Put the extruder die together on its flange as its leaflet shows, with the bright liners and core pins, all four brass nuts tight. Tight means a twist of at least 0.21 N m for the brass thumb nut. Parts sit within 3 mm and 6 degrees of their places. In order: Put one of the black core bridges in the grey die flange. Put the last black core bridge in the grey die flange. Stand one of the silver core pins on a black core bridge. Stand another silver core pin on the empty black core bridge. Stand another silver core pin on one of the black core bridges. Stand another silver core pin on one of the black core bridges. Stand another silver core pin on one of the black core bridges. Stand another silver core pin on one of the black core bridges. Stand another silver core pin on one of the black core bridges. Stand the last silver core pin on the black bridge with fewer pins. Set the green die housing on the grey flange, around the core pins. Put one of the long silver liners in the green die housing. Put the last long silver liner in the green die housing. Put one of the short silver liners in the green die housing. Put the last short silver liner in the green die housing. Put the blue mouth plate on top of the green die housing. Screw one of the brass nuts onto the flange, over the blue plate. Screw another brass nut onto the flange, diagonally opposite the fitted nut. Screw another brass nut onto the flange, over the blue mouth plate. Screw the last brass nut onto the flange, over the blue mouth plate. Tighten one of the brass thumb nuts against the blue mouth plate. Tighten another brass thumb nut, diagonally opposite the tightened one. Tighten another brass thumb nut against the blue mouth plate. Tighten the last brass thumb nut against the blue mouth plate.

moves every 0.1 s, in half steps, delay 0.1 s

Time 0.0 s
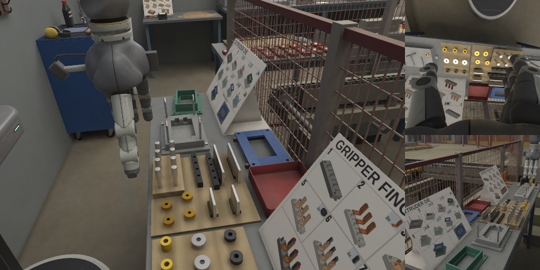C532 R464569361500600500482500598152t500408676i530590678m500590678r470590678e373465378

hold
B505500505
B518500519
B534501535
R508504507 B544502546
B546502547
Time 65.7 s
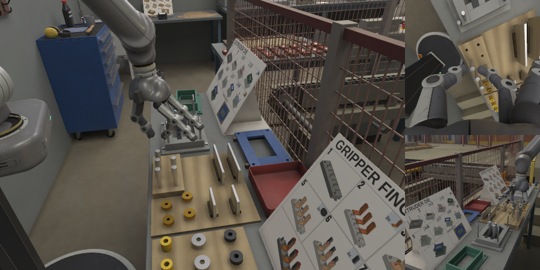C532 R462607424505600498594495467022t500477676i530625657m500522678r470625657e396465402

R496530475
R498522487
hold
hold
hold
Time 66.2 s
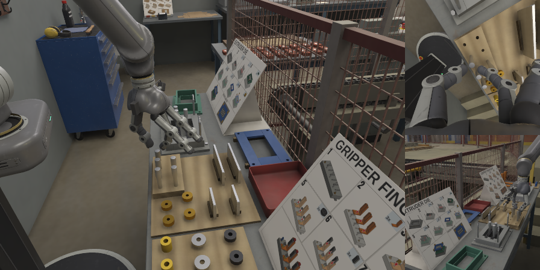C532 R461612420505600498593495462022t500477676i530625657m500522678r470625657e399466401

hold
R500516500
R500532500e530512496
R500534500
R500524500
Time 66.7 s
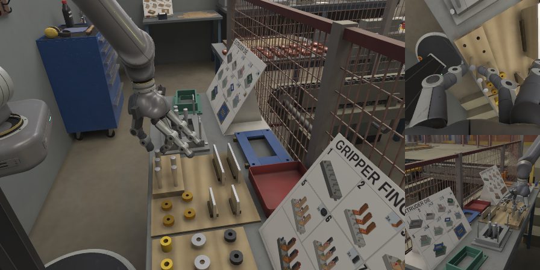C532 R461616420505600498593495462022t500477676i530625657m500522678r470625657e402467401

R499512502500500500500
hold
hold
hold
R498500499t500504500m500495500
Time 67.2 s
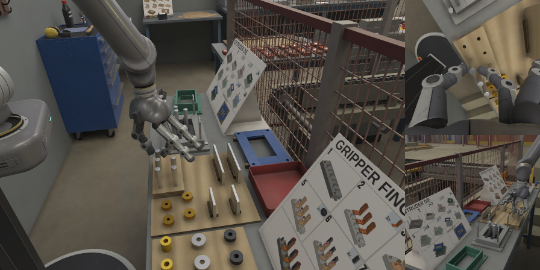C532 R461618420505600498593495462022t500477676i530625657m500522678r470625657e405468401

Rt500505500m500494500
Rt500505500m500494500
Rt500505500m500494500
Rt500502499m500495498
Rt500506497i500497502m500488495r500495504
Rt500511495i500493506m500482491r500493506
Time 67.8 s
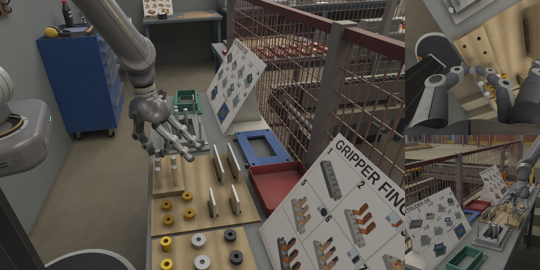C532 R461618420505600498593495462012t500481676i530625657m500517679r470625657e405468401

Rt500512495i500493506m500481491r500492506
Rt500512495i500492506m500481492r500492506
Ri500492506r500492506
Ri500492506r500492505
Ri500492505r500492505
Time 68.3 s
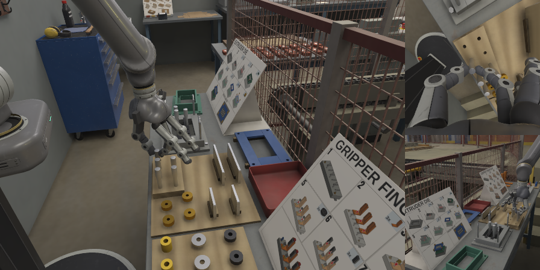C532 R461619420505600498593495462010t500482675i530614666m500515678r470614665e405468401

Ri500492505r500492505
R500496500i500493504r500492505
R500474500i500493504r500492505
R500450500r500492504
R499430502
